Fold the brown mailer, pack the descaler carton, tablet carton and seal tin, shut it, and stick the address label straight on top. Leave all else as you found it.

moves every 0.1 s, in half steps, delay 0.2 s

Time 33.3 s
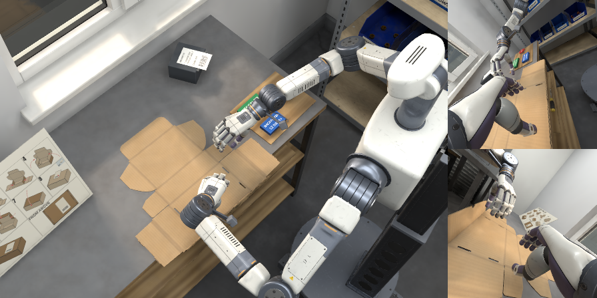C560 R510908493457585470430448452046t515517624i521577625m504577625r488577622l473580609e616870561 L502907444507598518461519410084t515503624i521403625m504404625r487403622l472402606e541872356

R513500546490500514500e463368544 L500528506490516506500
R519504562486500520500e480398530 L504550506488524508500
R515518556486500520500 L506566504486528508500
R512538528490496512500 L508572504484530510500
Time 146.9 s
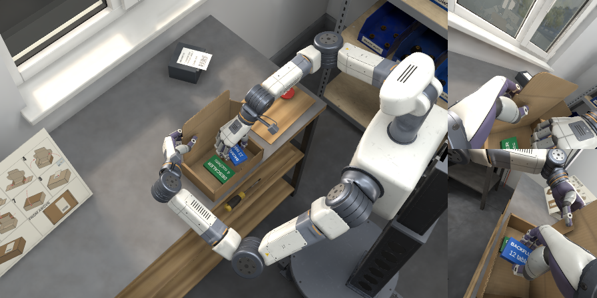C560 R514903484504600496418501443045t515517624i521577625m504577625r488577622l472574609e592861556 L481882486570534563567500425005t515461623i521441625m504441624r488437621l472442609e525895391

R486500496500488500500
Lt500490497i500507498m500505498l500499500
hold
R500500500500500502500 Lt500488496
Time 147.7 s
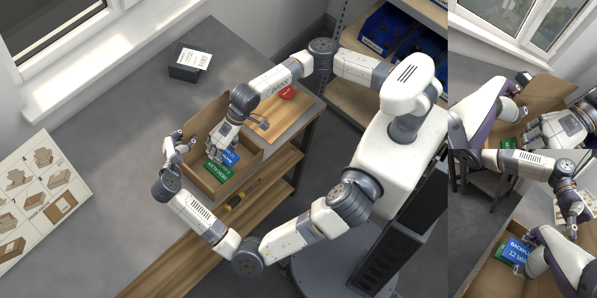C560 R508903482503600496428500431045t515517624i521577625m504577625r488577622l472574609e588861551 L481882486570534563567500426004t515461623i521442625m504442625r488437621l473442609e525895391

Re506562474
Re504562468
Re505562462
Re505558458
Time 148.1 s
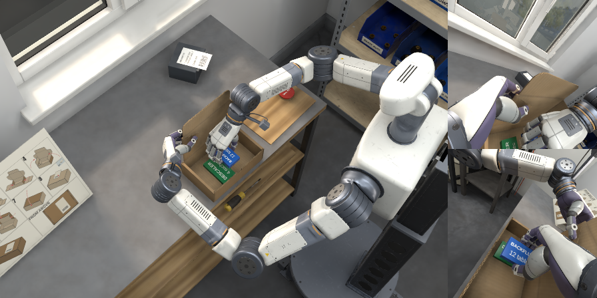C560 R508903482503600496428500431045t515517624i521577625m504577625r488577622l472574609e589870548 L481882486570534563567500426004t515461623i520442625m504442625r488437621l472441609e525895390

Re503548460
hold
hold
hold
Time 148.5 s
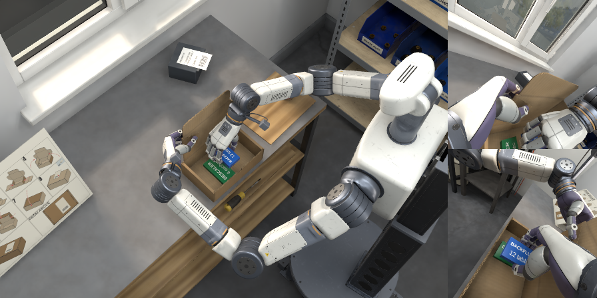C560 R508903482503600496428500431045t515517624i521577625m504577625r488577622l472574609e590882540 L481882486570534563567500426004t515461623i520442625m504442625r488437621l472441609e524895390

hold
R486530492
R472560486500498500500e492498486
R476570488e492488500 L500502500
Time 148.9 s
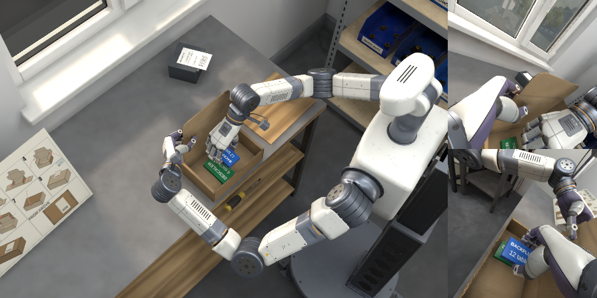C560 R508904482503600496428500431045t515517624i521577625m504577625r488577622l472574609e590883539 L481882486570534563567500426004t515461623i520442625m504442625r488437621l472441609e524895391

R486562494e498494504
R494550498t501517497r499498500e504508500 Lt500487496m501506497
R498540500t501513498i500492499m500496500r500498500
R500522500t500504500i500497500m500499500r500499500
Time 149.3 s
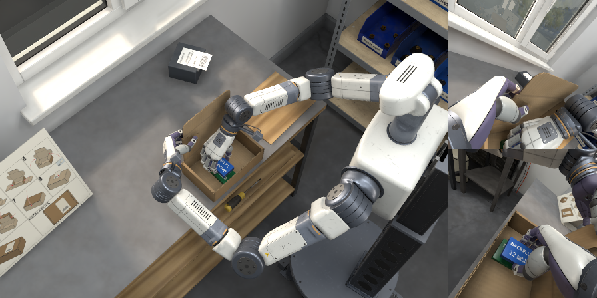C560 R503918480504600497428500430045t515517624i521577625m504577625r488577622l472574609e588882538 L481882486570534563567500426004t515461623i520442625m504442625r488437621l472441609e525895390

Rt500499500i500501500m500501500r501501500l500501500
R500500500t500497500i500503500m500503500r500503500l500504500
Rt500496500i500505500m500505500r500506500l500506500
Rt500494500i500506500m500506500r500506500l501509500
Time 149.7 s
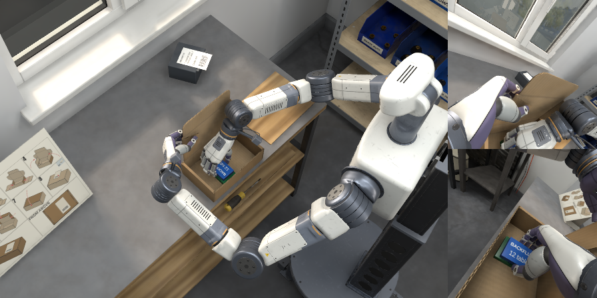C560 R503922480503600496428500430048t515515625i521578626m504578625r488578622l472574609e589884537 L481882486570534563567500426004t515461624i520442625m505442625r488437621l472441609e524895390

Rm500504500
Rt500498500i500502500
Rl499503500
Rl499503500
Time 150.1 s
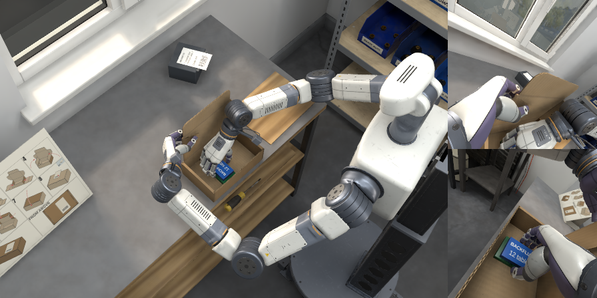C560 R503922480503600496428500430060t515509624i521584626m504584625r488584622l473584609e589884537 L481882486570534563567500425004t515461624i520442625m505442625r488437621l472441609e524895390

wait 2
R500496502
R500476502
R500450500
R500426500
R506414502t500494500i500506500m500506500r500507500l500506499
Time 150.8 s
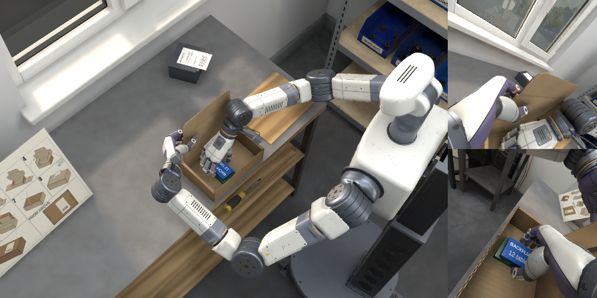C560 R503920480503600496428500430060t515510625i521584626m504584625r488584622l472587609e589883538 L481882486570534563567500425004t515461624i520442625m505442625r488437621l472441609e524895390

R540438521t500489500i500511500m500511500r500511500l500509497
R577472541
R597490551 Lt499487495
R601492551
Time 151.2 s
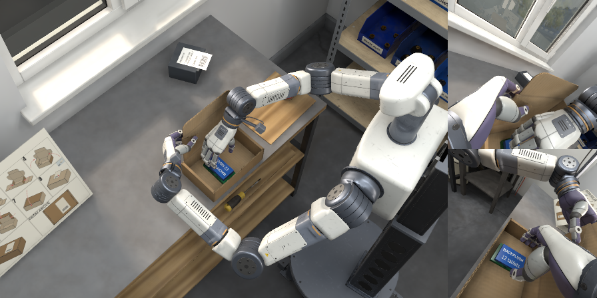C560 R507904481503600497428500430071t515504625i521590626m504590625r488591622l472593608e589878542 L481882486570534563567500425004t515461624i520442625m505442625r488437621l472441609e524895391

R599496551
R595496557e583506565
R589498565500502498500
R585498571500504498500
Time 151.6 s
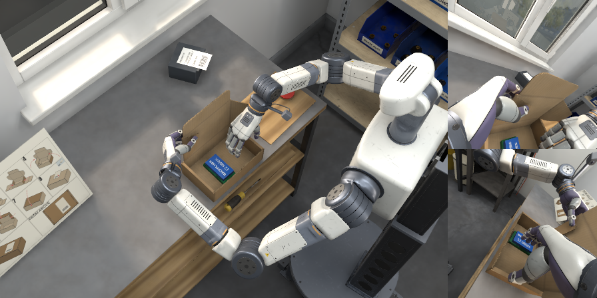C560 R528902492502600496428499430081t515499624i521595626m504595625r488595622l473592608e605882557 L481882486570534563567500425004t514461624i520442625m505442625r488437621l472441609e524895390

R581500575500504498500
R577502581502504498500
R567500587502504500500
R557498591502506500500
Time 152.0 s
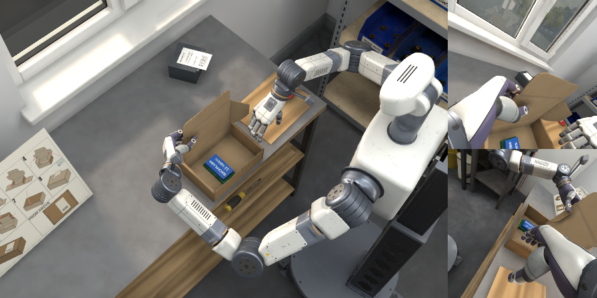C560 R546901507502600497426499432081t515499624i521595626m504595625r488595622l473592608e625882569 L481882486570534563567500426004t514461624i520442625m505442625r488437621l472441609e525895390

R547496599502508500500
R535494602502510500500
R531494606502510500500
R531496606502510500500
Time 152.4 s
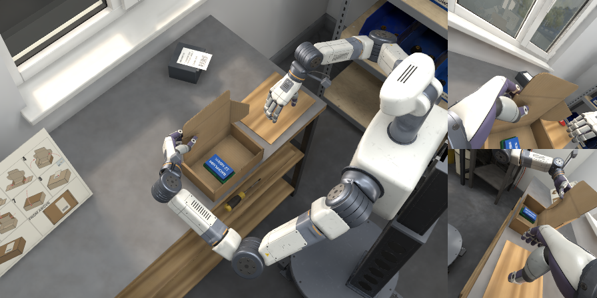C560 R559901526501600498424500436081t515499624i521595626m504595625r488595622l473592608e646878576 L481882486570534563567500426004t514461624i520442625m505442625r488437621l472441609e525895390

R529502596502508500500
R523514588502508502500
R515536560
R510552534
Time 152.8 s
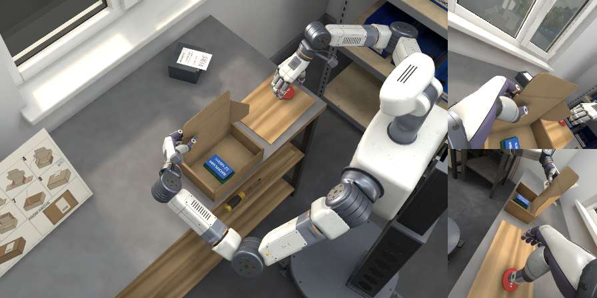C560 R566900548501600499419500441081t515499624i521595626m504595625r488595622l473592608e661872579 L481882486570534563567500426004t514461624i520442625m505442625r488437621l472441609e525895390

R504546514
R502526506502502500500
R500510502
hold
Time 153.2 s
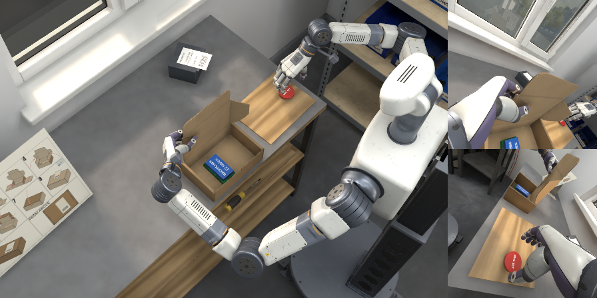C560 R568909557500600500418500443081t515499624i521595626m504595625r488595622l473592608e667872578 L481882486570534563567500426004t514461624i520442625m505442625r488437621l472441609e525895390

hold
R496526506
R494552514t500505500i500496500m500495500r500495500l499500500 Li500507498
R496558514
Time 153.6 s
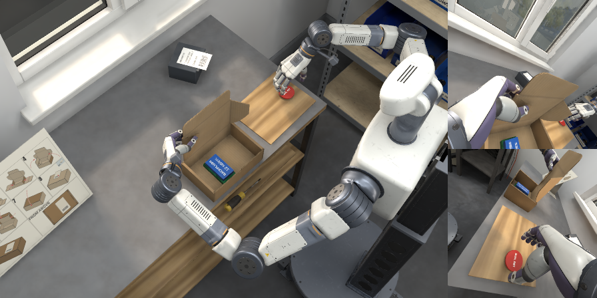C560 R568910557500600500417500444081t515499624i521595626m504595625r488595622l473592608e667872578 L481882486570534563567500425004t514461624i520442625m505442625r488437621l472441609e524895390

R498550508
R498540504500500500500t500502500m500499500
R500534502t500508500i500496500m500498500
R500520500t500502500i500500499m500499500
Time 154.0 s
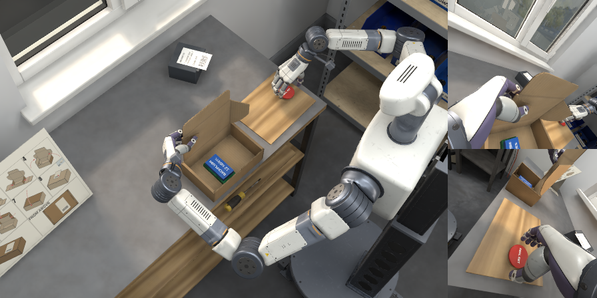C560 R568921559500600500418500443073t515503625i521591626m504590625r488590622l473590609e667876576 L481882486570534563567500426004t514461624i521442625m505442625r488437621l472441609e524895390

Rt500498500i500499500m500501500
Rt500496500i500501500m500501500
Rt500506500i500493500m500494500r500494500l500496500
Rt500511500i500488500m500488500r500488500l500489500
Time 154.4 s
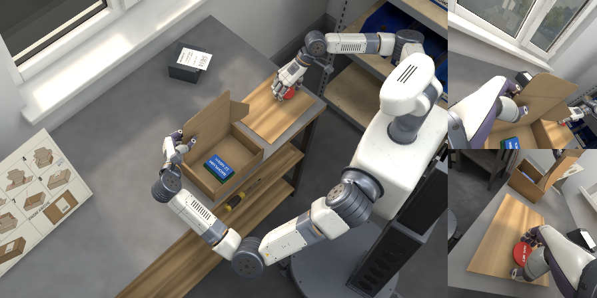C560 R568925560500600500418500443068t515506625i521590625m504589625r488590622l473590609e667878575 L481882486570534563567500426004t514461624i521442625m505442625r488437621l472441609e525895390

Rt500511500i500488500m500488500r500488500
Rt500499500i500499500m500499500r500494500l499496499
Rt500506500i500499500m500500499
Rt500513498i500497499m500499499
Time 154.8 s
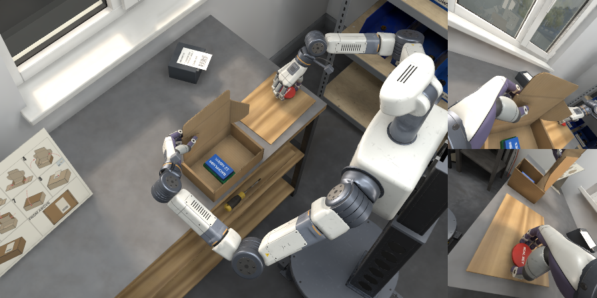C560 R568925560500600500417500444054t515512625i521579625m504581625r488580622l473579610e667878575 L481882486570534563567500426004t514461624i521442625m505442625r488437621l472441609e525895390

Rt501517497i500493499m500496499
Rt501514498
Rt500515498i499488499m500491499r500495500l500496500
Rt500515498
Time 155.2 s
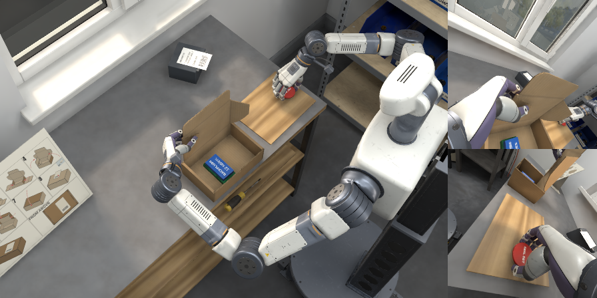C560 R568925560500600500417500444052t515515624i521580625m504583625r488578622l472580610e667878575 L481882486570534563567500426004t514461624i521442625m505442625r488437621l472441609e525895390

R500496500r500497499
R500482500t500517497i500491499r500497499
R498464500
R498444500e498476512
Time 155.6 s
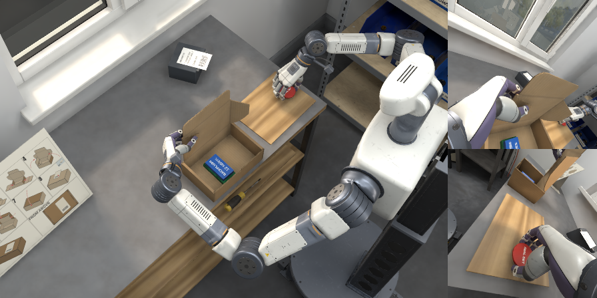C560 R568925560500600500417500444051t516514624i521578625m504581625r488576622l472576610e667878575 L481882486570534563567500426004t514461624i521442625m505442625r488437621l472441609e525895390

R500434496
R496432486500498500500
R490436466
R485454440500494498500
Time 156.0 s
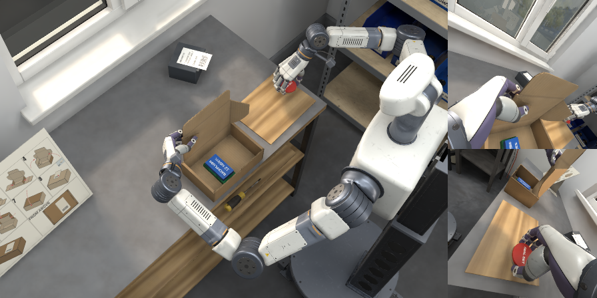C560 R568914559500600500417500444051t515514624i521578625m504581625r487576621l472576610e667873577 L481882486570534563567500426004t514461624i521442625m505442625r488437621l472441609e524895390

R479474420500492498500
R475488406500492500500
R473492400498492500500
R475496398498492500500
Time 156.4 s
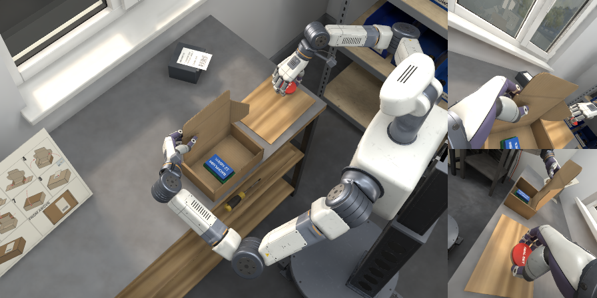C560 R564904548500600501420501440051t515514624i521578625m504581625r487576621l472576610e660873578 L481882486570534563567500426004t514461624i521442625m505442625r488437621l472441609e524895390

R473496402500492500500
R467496404500492500500
R457496405500492500500
R445496413500494502500
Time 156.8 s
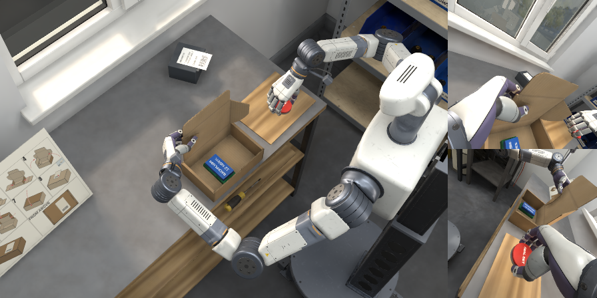C560 R559903526500600500423500436051t515514624i521578625m504581625r487576621l472576610e646879576 L481882486570534563567500425004t514461624i521442625m505442625r488437621l472441609e524895390

R435498419500494502500
R429500427498496500500t499518498m501493499r501498500
R423500427498496500500
R419502435
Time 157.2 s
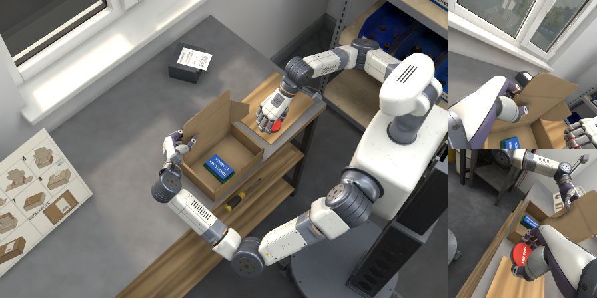C560 R547902508500600500427500432051t515514624i521578625m504581625r487576621l472576610e626883569 L481882486570534563567500425004t514461624i521442625m505442625r488437621l472441609e524895390

R415502441500498502500
R411502447
R409502453
R411502459
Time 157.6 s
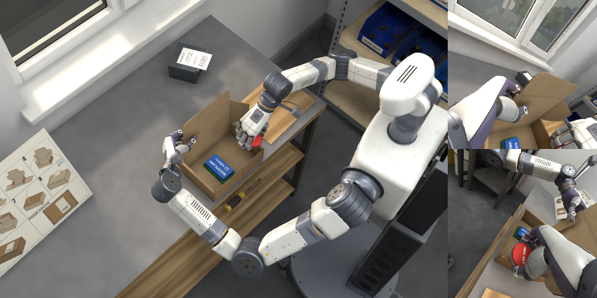C560 R530903493501600500428500430051t515514624i521578625m504581625r488576622l472576610e607883558 L481882486570534563567500425004t514461624i521442625m505442625r488437621l472441609e524895390

R422504465 Lt500487495m500507496
R448502477
R472502490
R488500498
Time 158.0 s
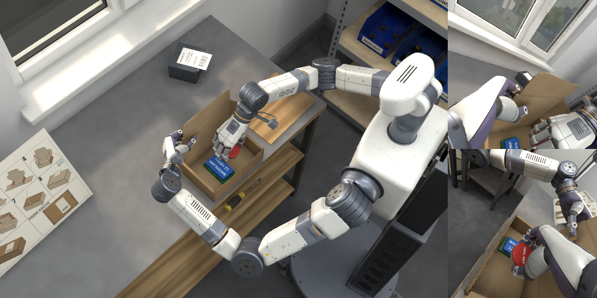C560 R511903484501600500428500430051t515514624i521578625m504581625r488576622l472576610e592879546 L481882486570534563567500425004t514461624i521442625m505442625r488437621l472441609e524895390

hold
hold
hold
R486526494
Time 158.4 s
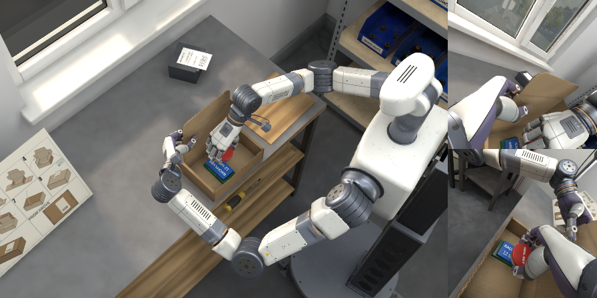C560 R508903483500600500428500430051t515514624i521578625m504581625r488576622l472576610e590878543 L481882486570534563567500425004t515461624i521442625m504442624r488437621l472441609e524895390

R476550486
R478556486
R486548492
R494540496
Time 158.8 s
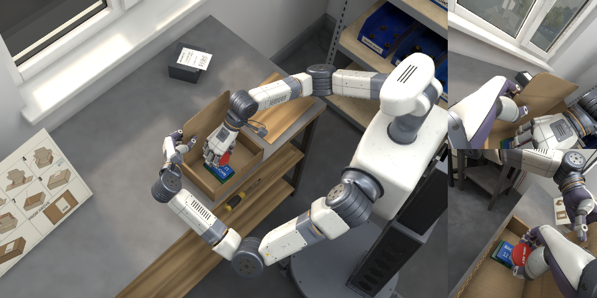C560 R505910481500600500428500430051t515514624i521578625m504581625r488576622l472576610e589880540 L481882486570534563567500425004t515461624i521442625m504442624r488437621l472441609e524895390

R498530498t501513498i499493499m500495499r500498500
R498518500t500505500i500498500m500498500r500499500
Rt500499500i500501500m500501500r500501500l500501500
Rt500497500i500503500m500503500r500504500l500504500
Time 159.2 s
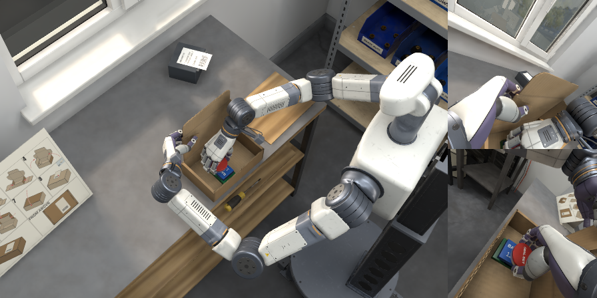C560 R503918480500600500428500430051t515514624i521578625m504581625r488576622l472576610e589883538 L481882486570534563567500425004t515461624i521442625m504442624r488437621l472441609e524895390

Rt500496500i500505500m500505500r500506500l500506500
Rt500492500i500510500m500509500r500512500l500511500
Rt500494500i500507500m500504500r500509500l500510499
Rt500497500
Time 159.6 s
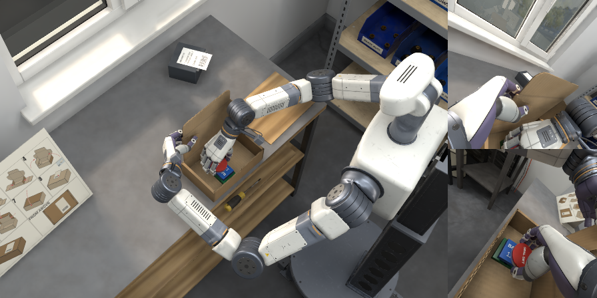C560 R503918480500600500428500430060t515510625i521583625m504585625r488581622l472582610e589884537 L481882486570534563567500425004t515461624i521442625m504442624r488437621l472441609e524895390

hold
Rl500503499
hold
hold
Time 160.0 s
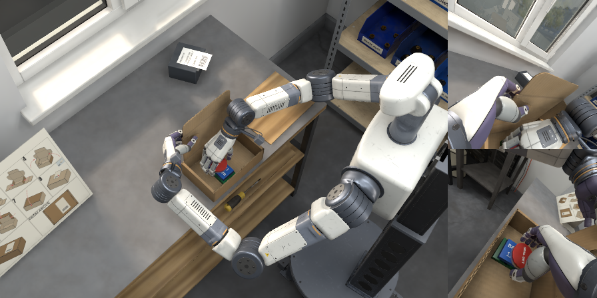C560 R503918480500600500428500430069t515505625i521588625m504588625r488589622l473587610e589884537 L481882486570534563567500425004t515461624i521442625m504442624r488437621l472441609e524895390

R500496502
R500480500
R500460500e490476510
R500442500
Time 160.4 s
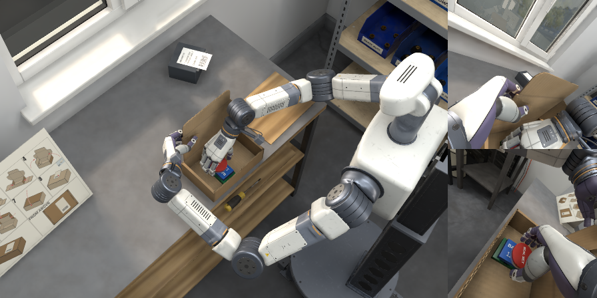C560 R503917480500600500428500430068t515505625i521588625m504588625r488589622l473589609e589884537 L481882486570534563567500425004t515461624i521442625m504442624r488437621l472441609e524895390

R506434504t500504500i500495500m500495500r500496500l499497500
R540442515l499497500
R578462527t500504500i500495500m500495500r500495500l499498500
R600470535t500504500i500496500m500496500r500495500l499502499
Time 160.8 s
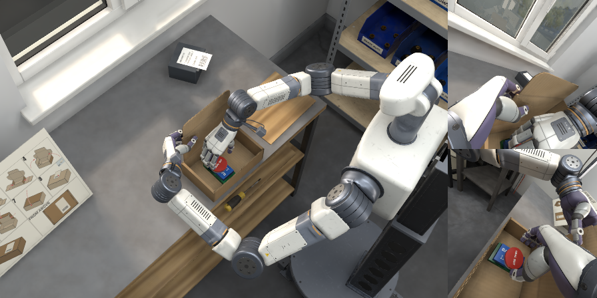C560 R505905480499600500428499430064t515507625i521586625m504586625r488587622l473586610e587878540 L481882486570534563567500425004t515461624i521442625m504442624r488437621l472441609e524895390

R600470535t500504500l499503498
R596472535t500500499i500499500m500499500l499501498
R592476535496502496500t500505500i500497500m500498500
R580482537490508496500t500501500i500499500m500499500l500503498
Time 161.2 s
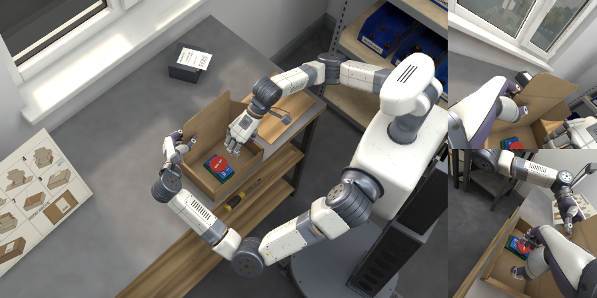C560 R525898487499600500428499430055t515512625i521581625m504581625r488581622l473583611e598880552 L481882486570534563567500426004t515461624i521442625m504442624r488437621l472441609e524895390

R564488537484512494500t500506500i500497500m500498500l500500499
R550494537478518494500t500499500i500501500m500501500l500499500
R537500538472522494500t500499500
R533502540470524494500m500501500
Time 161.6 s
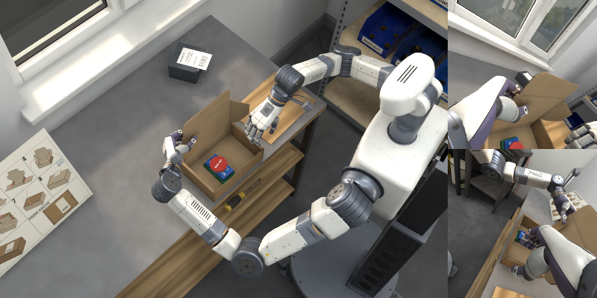C560 R541894494501600491424495436049t515515624i521579625m504580625r488581622l473584609e612882562 L481882486570534563567500426004t515461624i521442625m504442624r488437621l472441609e524895390

R533502538470522492500
R534502536472522494500
R533504538472524494500
R533504538470524494500
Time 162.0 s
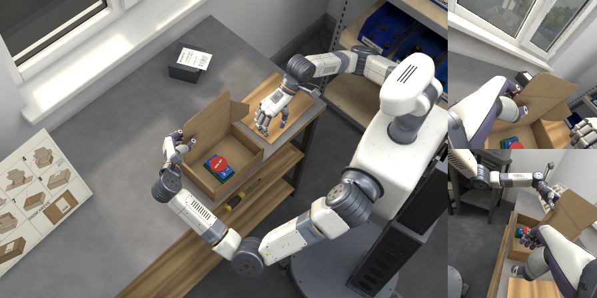C560 R548894502502595470413486452052t515513624i521580625m504581625r488581622l473583609e629888567 L481882486570534563567500426004t515461624i521442625m504442624r488437621l472441609e525895390

R531502538470522494500
R528502536470524494500
R518500536472524494500
R496496534472522494500
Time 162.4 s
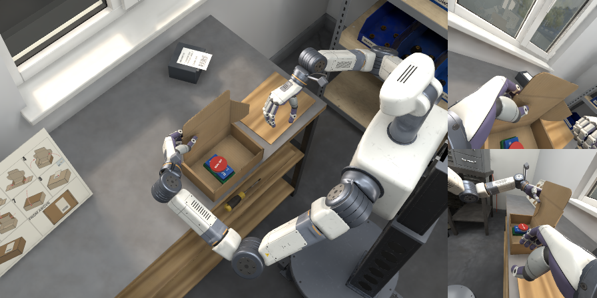C560 R555894509498586450406481472052t515513624i521580625m504581625r488581622l473583609e647891569 L481882486570534563567500426004t515461624i521442625m504442624r488437621l472441609e525895390

R474494532470522494500
R454490529470524494500
R444488529472524494500
R442486529472524496500
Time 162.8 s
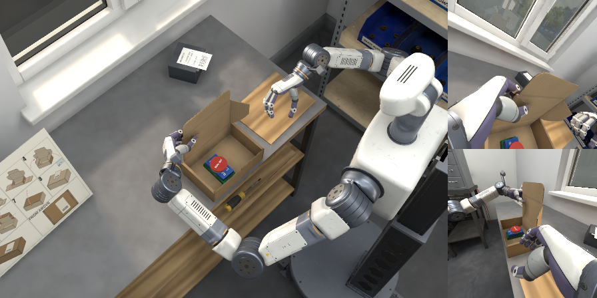C560 R553892516491574433402482493052t515513624i521580625m504581625r488581622l473583609e656892568 L481882486570534563567500426004t515461624i521442625m504442624r488437621l472441609e525895390

R442488527470524496500
R442488527470524494500
R442486527472524494500
R442486527472524496500
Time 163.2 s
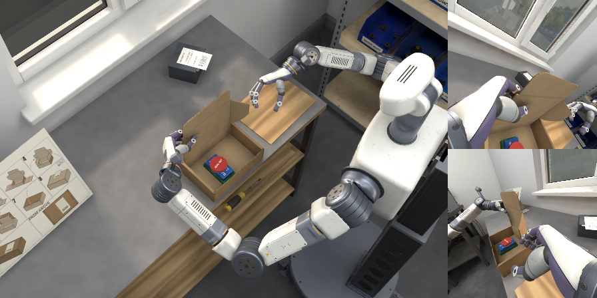C560 R540889521481558421402486513052t515513624i521580625m504581625r488581622l473583609e651895565 L481882486570534563567500426004t515461624i521442625m504442624r488437621l472441609e524895390

R442488525472524496500
R444490517476522496500
R448490509480518496500
R456494495486512496500
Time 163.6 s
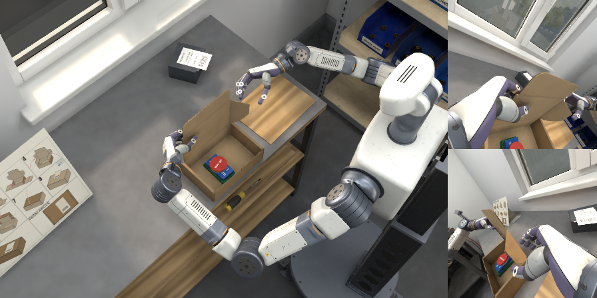C560 R527885527469542415405495532052t515513624i521580625m504581625r488581622l473583609e644898562 L481882486570534563567500425004t515461624i521442625m504442624r488437621l472441609e524895390

R466498484492508498500
R478498484
R488500490
R494500496
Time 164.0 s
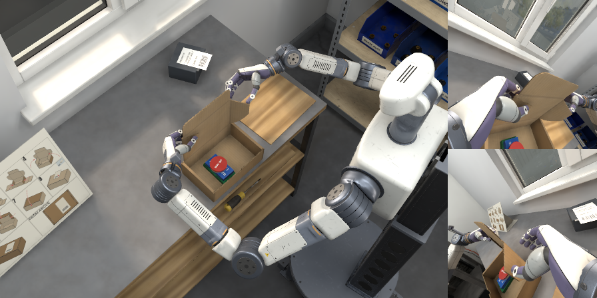C560 R519884525463535414408500540052t515513624i521580625m504581625r488581622l473583609e637899559 L481882486570534563567500425004t515461624i521442626m504442624r488437621l472441609e524895390

hold
hold
hold
R492500476500496500500t500501500i500499500m500499500 Lt501478490i499514495m500509496r500502500
R483500452500494500500t500499500i500501500m500501500r500501500l500501500 Lt504466481i499520491m500512494r500503499l500501500
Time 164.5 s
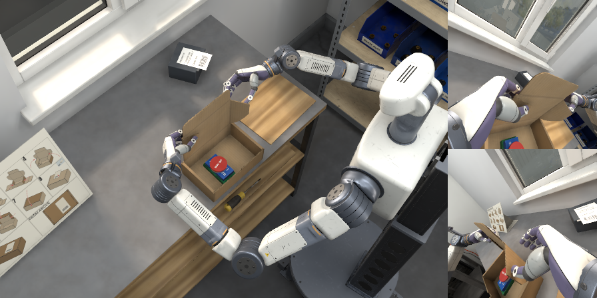C560 R517884525462535414408500540052t515513624i521580625m504581625r488581622l473583609e635900559 L481882486570534563567500425004t515461624i521442625m504442624r488437621l472441609e524895390

R479498448500492500500m500501500 Li499521491m500513494r500503499
R479496458500492500500t500501500i500499500m500499500r500499500l500499500 Lt504466481r500503499
R478498468i500499500 Li499521490m501514493
R478498474500500500500t501505500i500495500m500495500r500495500l500495500 Lm502514493l501501500
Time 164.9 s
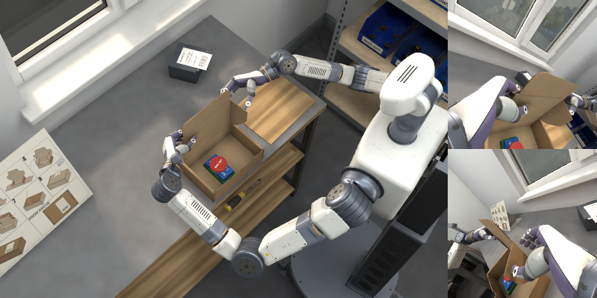C560 R515883517466535413407500536054t515513624i521581625m504581625r488581622l473584609e630900557 L481882486570534563567500425003t515460623i521442625m503442624r488440620l472441609e525895390

R482498480500506500500t501501500i500499500m500499500r500494500l500494500
R484498484500512500500t502507500i500497500m500499500
R488498488500516500500 Li504521491l499501500
R488498490500518500500t502508500i500497500m500498500r500498500l500498500
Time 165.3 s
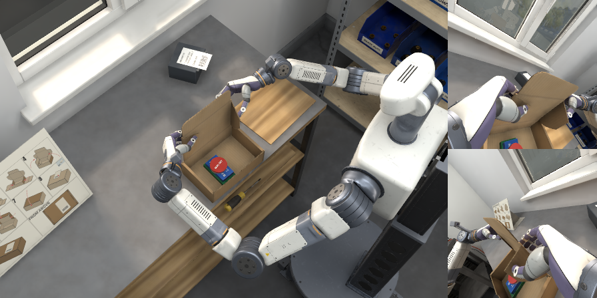C560 R511883512466535412407500536049t514514624i521578625m504578625r488577622l473579609e625900554 L481882486570534563567500425003t513460623i516442625m504442625r488441620l473441609e524895391

R490498494500520500500t502507499i500496499m500497499r500497500l500497500
R492498496500522500500t501507499m500497499r500496500l500497500
R492498498500522500500t501506499i500497500m500497500r500496500l500497500
R494500498500522500500i500498500l500497500 Li503522490l499502500
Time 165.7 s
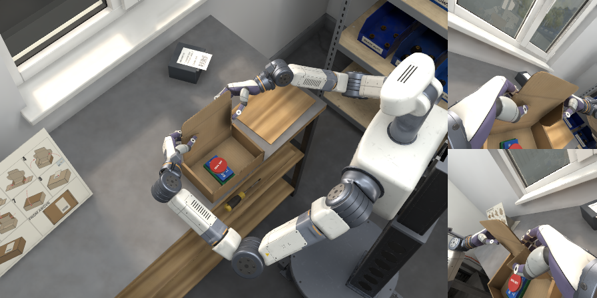C560 R508883510456535417412500547041t514520624i521575625m504576625r488573622l473575609e625903551 L481882486570534563567500425003t513460623i516442625m504442625r488441620l472442609e524895391

R494498500500520502500t502505499i500497500m500498500
R494500502500520502500t502506500i500497500m500497500r500498500l500498500
R496500502498520500500t502507500i500496500m500497500l500498500 Li498521491r500501500l500503500
R498500500498518500500t502508499i500496500m500497500r500498500l500498500e496516470
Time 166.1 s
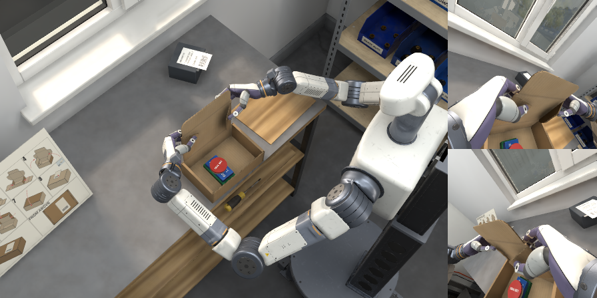C560 R507882510444535425420499560034t514524623i521571625m504573625r488570622l473572609e625908544 L481882486570534563567500426003t515460623i522442625m505442625r488441620l471442609e524895391

R498500500500512500500t502510498i500495499m500496499r500497500l500497500
R496502504500504498500t501510498i500495499m500495499r500496500l500496500 L500500502498500498500i499522490r500502500l500504499
R488500512492502492500t501509498i500495499m500495499 L492502512492500492500
R482502520484502486500t501509498i500495499m500496500r500497500l500497500e480476522 L482504520484500486500l501502499
